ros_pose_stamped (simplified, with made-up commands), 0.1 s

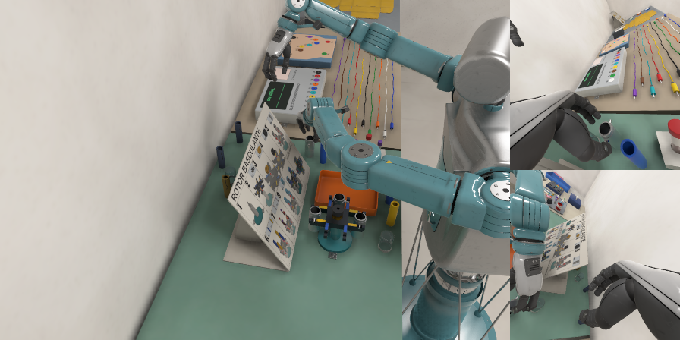R 644 -281 301, 0 0 -100, 51 86 0, 37, tips 15 21 125, 24 73 126, 6 73 126. L 526 -231 108, -10 -13 -99, -67 75 -3, 45, tips 15 -17 124, 24 -76 126, 7 -77 125. Base. Camera 376 916 1020, 22 -70 -68, -97 -25 -6
right_pose: {position: {x: 0.6438, y: -0.2808, z: 0.3012}, orientation: {x: -0.263, y: -0.965, z: 0.000, w: 0.002}}
right_gripper: {position: 0.0372}
right_thumb: {thumb_x: 0.0148, thumb_y: 0.0209, thumb_z: 0.1246}
right_index: {index_x: 0.0237, index_y: 0.0729, index_z: 0.1255}
right_middle: {middle_x: 0.0061, middle_y: 0.0732, middle_z: 0.1256}
left_pose: {position: {x: 0.5255, y: -0.2309, z: 0.1084}, orientation: {x: 0.354, y: -0.931, z: 0.044, w: 0.072}}
left_gripper: {position: 0.0450}
left_thumb: {thumb_x: 0.0146, thumb_y: -0.0167, thumb_z: 0.1242}
left_index: {index_x: 0.0240, index_y: -0.0764, index_z: 0.1256}
left_middle: {middle_x: 0.0067, middle_y: -0.0769, middle_z: 0.1255}
base: {forward: 0.0000, left: 0.0000, turn_left: 0.000}

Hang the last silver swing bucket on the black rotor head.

right_pose: {position: {x: 0.6437, y: -0.2805, z: 0.3010}, orientation: {x: -0.263, y: -0.965, z: 0.000, w: 0.002}}
right_thumb: {thumb_x: 0.0149, thumb_y: 0.0210, thumb_z: 0.1246}
left_pose: {position: {x: 0.5307, y: -0.2445, z: 0.1044}, orientation: {x: 0.398, y: -0.913, z: 0.052, w: 0.071}}
left_gripper: {position: 0.0452}
left_thumb: {thumb_x: 0.0147, thumb_y: -0.0164, thumb_z: 0.1242}
left_middle: {middle_x: 0.0067, middle_y: -0.0769, middle_z: 0.1254}
